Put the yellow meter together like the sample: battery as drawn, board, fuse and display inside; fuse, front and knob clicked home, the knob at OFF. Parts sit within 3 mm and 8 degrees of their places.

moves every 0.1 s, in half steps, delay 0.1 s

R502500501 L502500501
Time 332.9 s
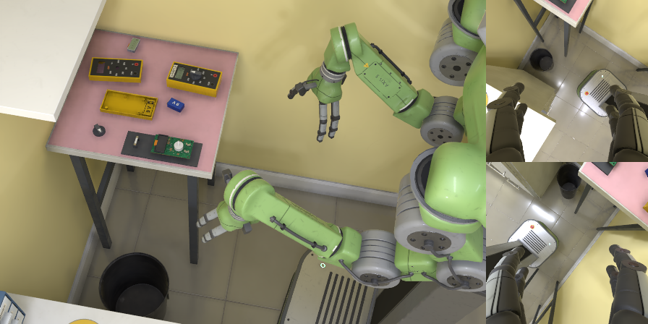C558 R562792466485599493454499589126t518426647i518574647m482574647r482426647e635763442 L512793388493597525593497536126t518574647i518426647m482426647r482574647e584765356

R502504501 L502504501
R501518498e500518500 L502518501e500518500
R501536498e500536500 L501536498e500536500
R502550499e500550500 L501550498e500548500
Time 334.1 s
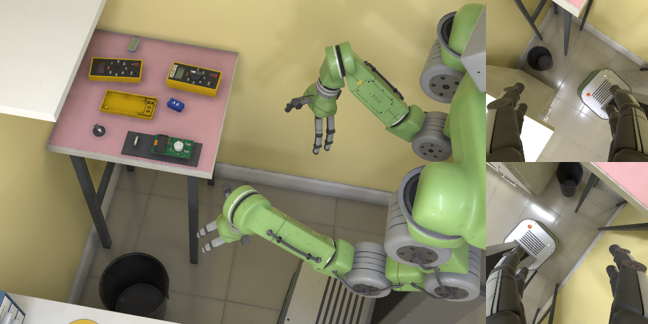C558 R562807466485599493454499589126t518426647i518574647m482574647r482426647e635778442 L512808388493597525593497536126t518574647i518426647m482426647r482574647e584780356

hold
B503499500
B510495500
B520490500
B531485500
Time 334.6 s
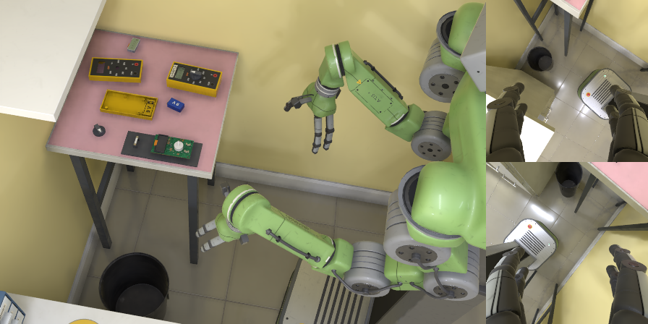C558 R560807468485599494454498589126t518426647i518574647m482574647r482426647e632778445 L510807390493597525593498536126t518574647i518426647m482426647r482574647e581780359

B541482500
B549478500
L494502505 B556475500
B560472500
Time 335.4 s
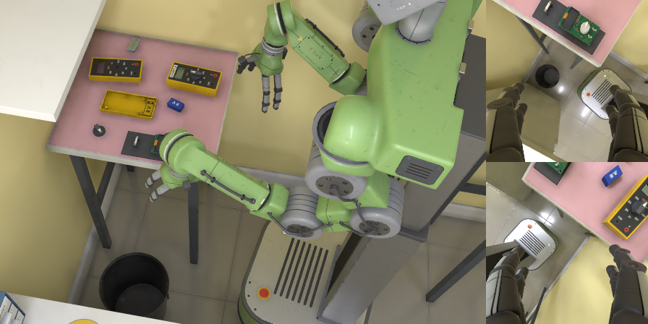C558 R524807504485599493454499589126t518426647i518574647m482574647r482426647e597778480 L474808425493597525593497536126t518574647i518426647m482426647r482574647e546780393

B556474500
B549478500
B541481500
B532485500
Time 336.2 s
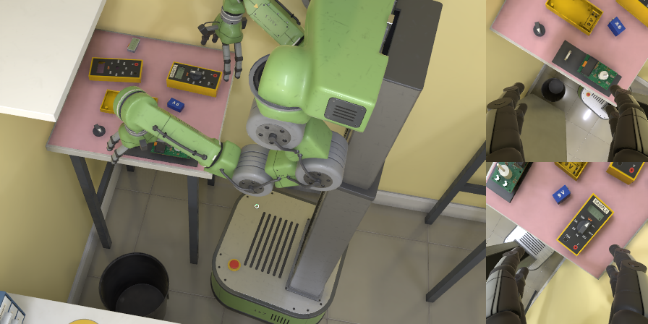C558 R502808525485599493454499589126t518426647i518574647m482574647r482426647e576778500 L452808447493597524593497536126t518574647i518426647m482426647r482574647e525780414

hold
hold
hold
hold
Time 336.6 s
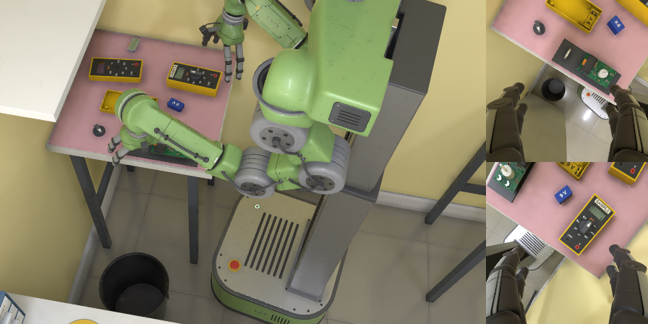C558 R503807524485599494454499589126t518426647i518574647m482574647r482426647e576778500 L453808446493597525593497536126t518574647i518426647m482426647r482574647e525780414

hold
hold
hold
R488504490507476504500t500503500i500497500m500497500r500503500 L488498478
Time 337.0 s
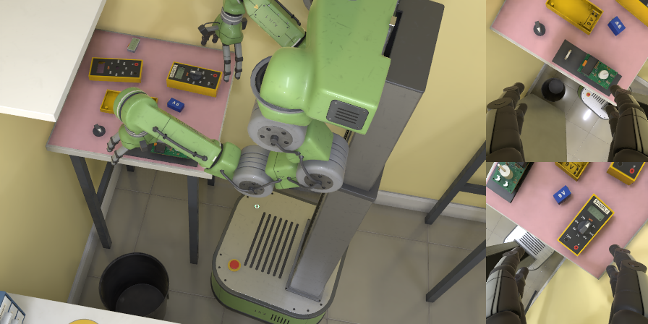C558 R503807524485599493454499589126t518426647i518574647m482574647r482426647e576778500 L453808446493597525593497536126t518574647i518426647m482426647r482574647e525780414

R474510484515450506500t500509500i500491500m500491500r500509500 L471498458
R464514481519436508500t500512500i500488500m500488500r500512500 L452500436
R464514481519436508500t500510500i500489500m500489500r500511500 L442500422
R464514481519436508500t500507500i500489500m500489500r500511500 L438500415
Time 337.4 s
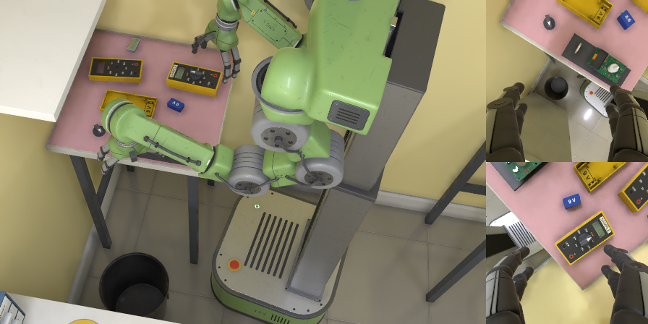C558 R496810521482598498424487563108t518438647i518562647m482562647r482438647e574781502 L444808434494597525593497536126t518574647i518426647m482426647r482574647e518778413

R465512479519436508500t500506500i500489500m500489500r500511500 L443498418
R466512480519438506500t500505500i500489500m500489500r500511500e492504506 L455498434
R466512480521438506500t500506500i500489500m500489500r500511500e492500506 L469498455
R466512481522438504500t500507500i500489500m500489500r500511500e490502505 L485498479
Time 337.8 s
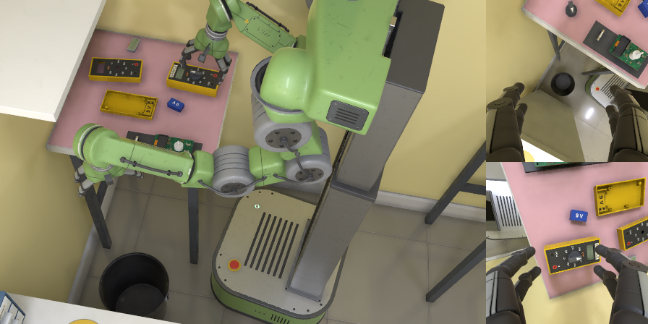C558 R488813517478598503405478522088t518445647i518549647m482549647r482451647e572782504 L434808421494597525593497536126t518574647i518426647m482426647r482574647e510775410

R466514481522436504500t500508500i500489500m500489500r500511500e488504505 L498498493
R466512481522438502500t500509500i500489500m500489500r500511500e486504504
R466512480524438503500t500509500i500488500m500488500r500512500e486502504
R466512480525438501500t500509500i500488500m500488500r500512500e485502502
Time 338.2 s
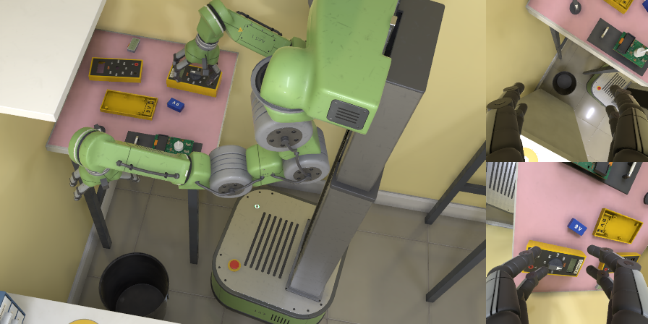C558 R481816513474596509406477475065t518456647i518536647m482536647r482464647e569783505 L434808420493597525593497536126t518574647i518426647m482426647r482574647e509775410

R466512481525438499500t500509500i500494500m500494500r500506500e483500501
R466512481525438499500t500511500i500494500m500494500r500506500e481498501 Le500502500
R466514481525438499500t500512499
R466520480526440497500t500505499i500489498m500489498r500511498
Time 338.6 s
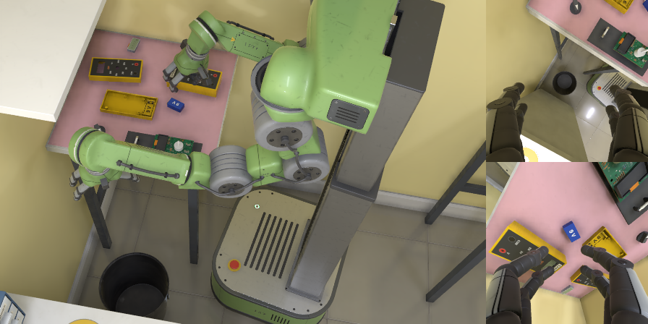C558 R473819510470595514427487433044t518468647i518528647m482528647r482472647e565782505 L433808420493597525593497536126t518574647i518426647m482426647r482574647e509775410

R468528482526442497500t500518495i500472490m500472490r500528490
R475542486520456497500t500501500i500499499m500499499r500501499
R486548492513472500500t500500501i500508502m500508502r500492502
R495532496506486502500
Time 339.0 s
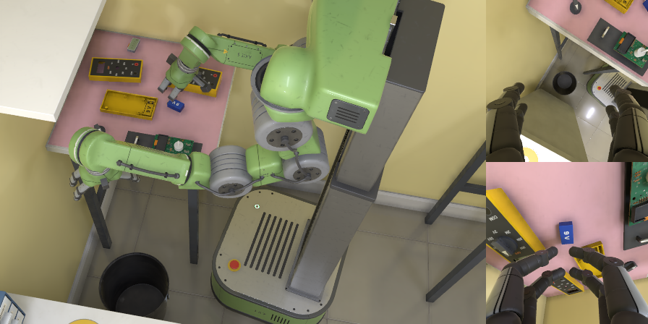C558 R467827507468593518452500412027t518475646i518518645m482518645r482482645e562785505 L433808420493597525593497536126t518574647i518426647m482426647r482574647e509775410

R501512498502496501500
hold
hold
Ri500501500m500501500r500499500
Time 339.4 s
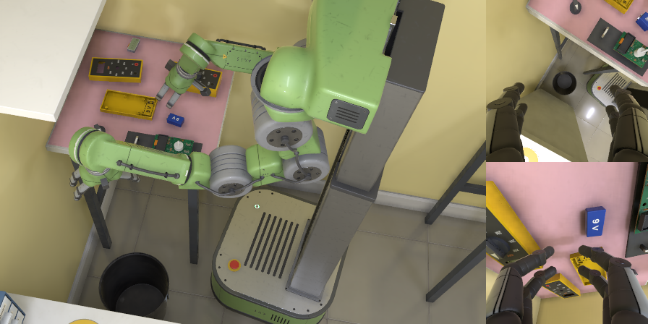C558 R467828506467593518453501412037t518473647i518526647m482526647r482474647e563785505 L434808420493597525593497536126t518574647i518426647m482426647r482574647e509775410

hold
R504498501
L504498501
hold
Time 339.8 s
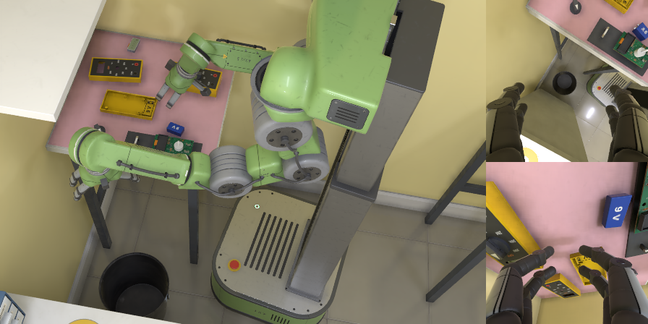C558 R467828507467593518453500412037t518473647i518527647m482527647r482473647e563785505 L434808420493597525593497536126t518574647i518426647m482426647r482574647e509775410

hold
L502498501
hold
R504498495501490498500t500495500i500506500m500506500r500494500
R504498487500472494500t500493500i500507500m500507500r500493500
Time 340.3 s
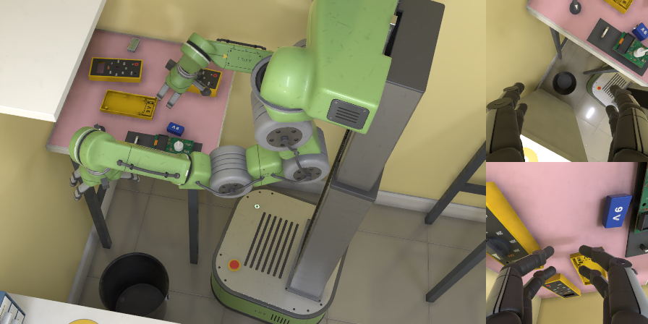C558 R467828506467593517455501411039t518472647i518527647m482527647r482473647e563785505 L434807420493597525593497536126t518574647i518426647m482426647r482574647e509775410

R504496478499456489500
R504496472500450487500
R505494470499446489500i500502500m500502500r500498500
R505496470498444491500
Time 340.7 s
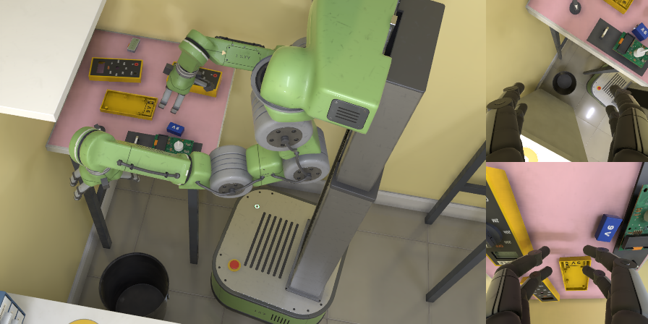C558 R468828501471595507487503401051t518466647i518533647m482533647r482467647e561783505 L434807420493597525593497536126t518574647i518426647m482426647r482574647e509775410

R504496472498444493500
R504496472497444495500
R504496472495444496500
R504496472495444496500
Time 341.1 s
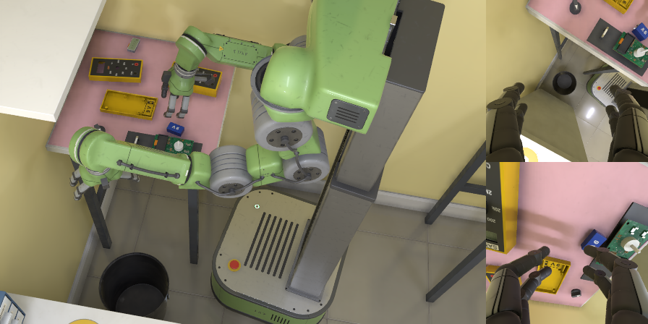C558 R469827494475597494527501404052t518466647i518534647m482534647r482466647e560782505 L434807420493597525593497536126t518574647i518426647m482426647r482574647e509775410

R506496473494444498500
R505496470495444503500
R505496470494444505500
R505496470493446504500
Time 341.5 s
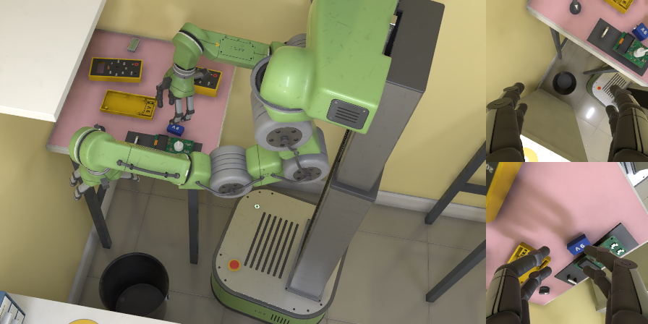C558 R469826488479596481562498422052t518466647i518534647m482534647r482466647e558781505 L434807420493597525593497536126t518574647i518426647m482426647r482574647e509775410

R504496472492446506500
R504496472491446508500
R506502475493450510500
R504512478493458508500
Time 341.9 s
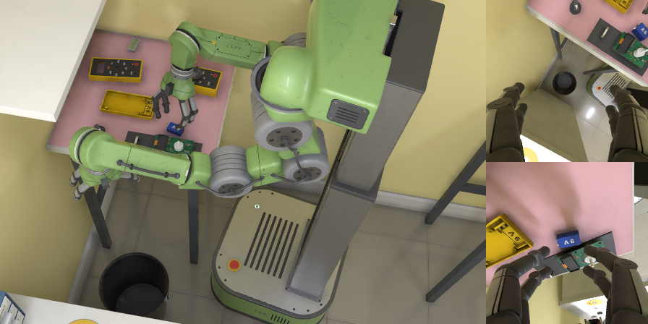C558 R470826482484594469587498450052t518466647i518534647m482534647r482466647e556780505 L434807420493597525593497536126t518574647i518426647m482426647r482574647e509775410

R504514487494472507500
R502508494497488503500
hold
hold
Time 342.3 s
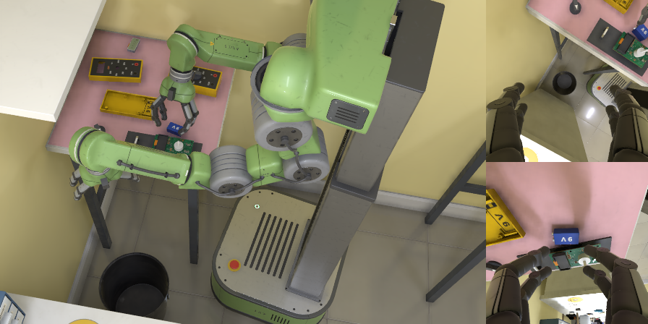C558 R470828480486593465592500461052t518466647i518534647m482534647r482466647e556781505 L434807420493597525593497536126t518574647i518426647m482426647r482574647e509775410

hold
R504514501e500516500
R504530501e502518501
R502538501
R499530502
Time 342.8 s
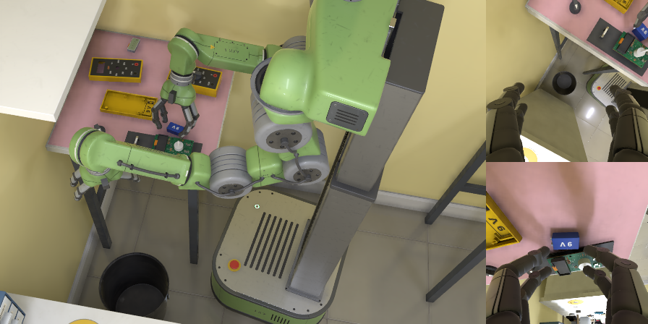C558 R470833480486593465592500461052t518466647i518534647m482534647r482466647e556784505 L434807420493597525593497536126t518574647i518426647m482426647r482574647e509775410

R502520501
hold
hold
Rt500503500i500497500m500497500r500503500
Rt500505500i500495500m500495500r500505500
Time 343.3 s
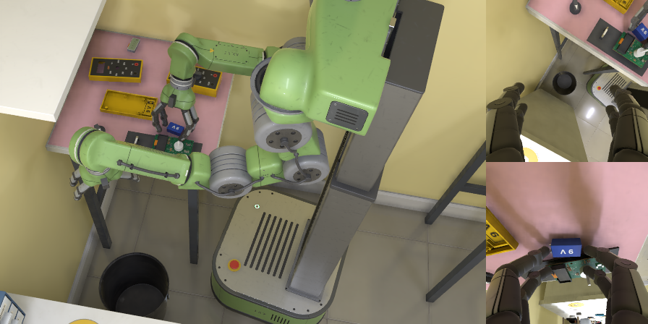C558 R470836480486593465592500461051t518466647i518534647m482534647r482466647e556784505 L434807420493597525593497536126t518574647i518426647m482426647r482574647e509775410

Rt500505500i500495500m500495500r500505500
Rt500501500i500498500m500498500r500502500
Rt500511497i500484496m500484496r500516496
Rt500522493i500469489m500469489r500531489
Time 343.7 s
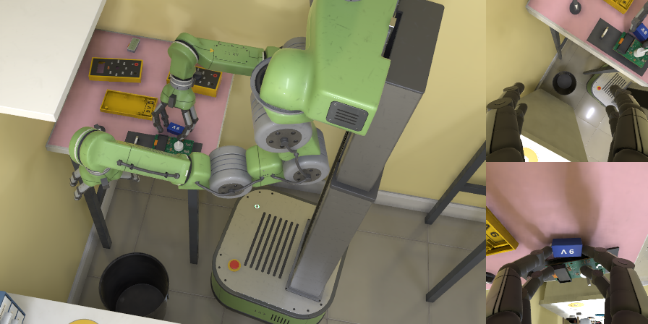C558 R470836480486593465592500461044t518470647i518530647m482529647r482471647e556784505 L434807420493597525593497536126t518574647i518426647m482426647r482574647e509775410

Rt500528489i500461483m500463483r500537483
Rt500522492i500469488m500482492r500518492
Rt500518495i500475492m500500501r500500501
Rt500513497i500481495m500505504r500495504
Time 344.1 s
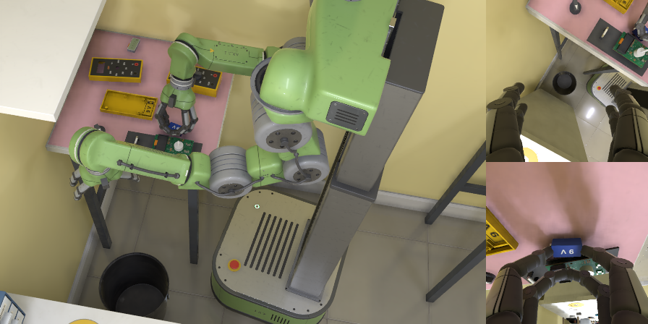C558 R470836480486593465592500461039t518473646i518528646m482506639r482494639e556784505 L434807420493597525593497536126t518574647i518426647m482426647r482574647e509775410

Rt500510498i500485496m500508504r500492504
R502494501t500507499i500489498m500511504r500489504
R499474504501504498500t500506499i500492499m500511503r500489503
R494454507501512498500t500506499i500493499m500509503r500491503
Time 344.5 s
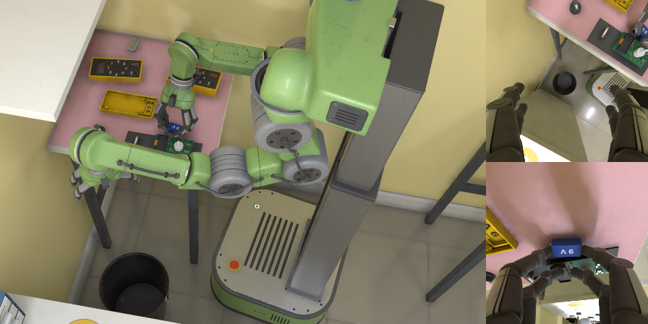C558 R470834480486593465592499460041t518472647i518529647m482516644r482484644e556784505 L434807420493597525593497536126t518574647i518426647m482426647r482574647e509775410

R485456516503528497500t500505499i500494499m500506502r500494502
R476472524506544493500m500504501r500496501
R471486529509554492500t500504499i500494499
R468492530508556494500i500495499m500502500r500498500
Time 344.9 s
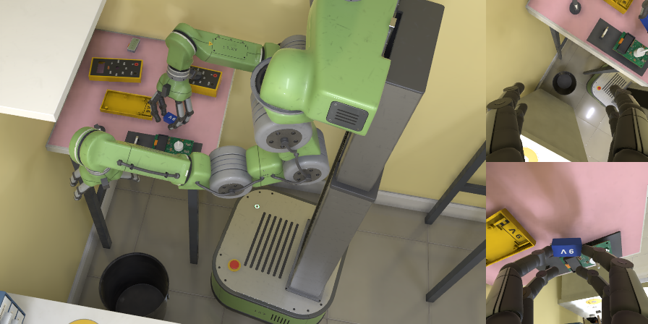C558 R465827485481594473578498437041t518472647i518529647m482522646r482478646e553783505 L434807420493597525593497536126t518574647i518426647m482426647r482574647e509775410

R468496530505556497500m500502500r500498500
R468494530504556499500
R470494531504558501500i500495499
R470494531503558503500t500503499
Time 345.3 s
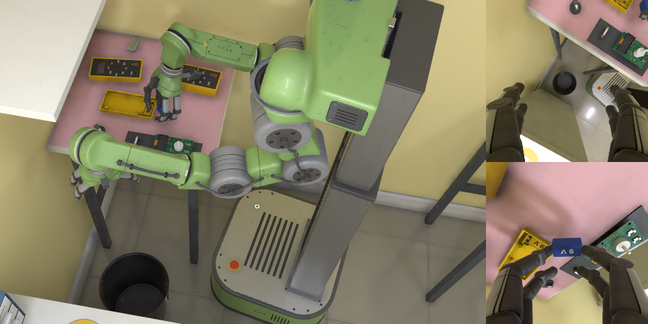C558 R458827491474595486547500412042t518472647i518529647m482524646r482476646e550783504 L434807420493597525593497536126t518574647i518426647m482426647r482574647e509775410

R470496531501556504500
R468494530500556506500
R470496531500556506500
R471498529500554508500m500501500r500499500
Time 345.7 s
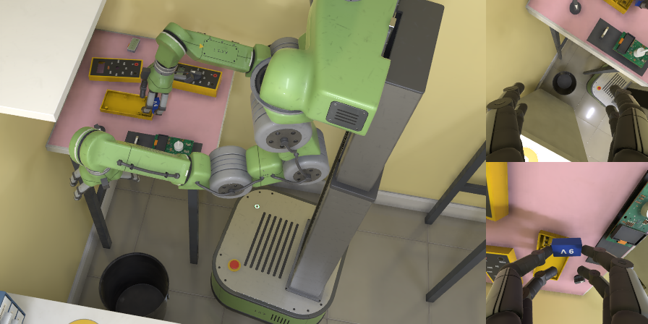C558 R451826498467595498508501400042t518471647i518529647m482524646r482476646e547785504 L434807420493597525593497536126t518574647i518426647m482426647r482574647e509775410

R476510524500544508500
R485522516500532508500
R493518508t500505499i500494499m500499500r500501500
R499506504499506502500i500493499m500497500r500503500
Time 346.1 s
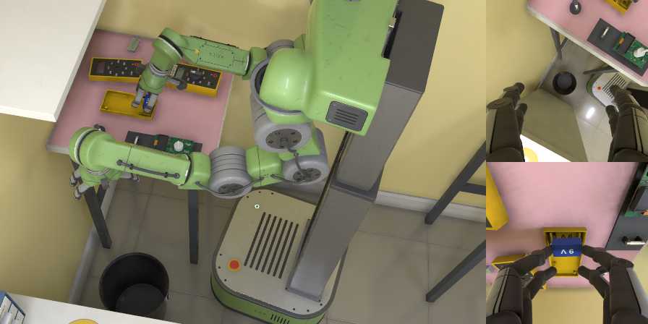C558 R447829502464593506485500401042t518471647i518529647m482525646r482475646e545787504 L434808420493597525593497536126t518574647i518426647m482426647r482574647e509775410

Rt500506499i500492498
Ri500493499
R502500501t500504500i500494499m500501500r500499500
R502506501501502502500
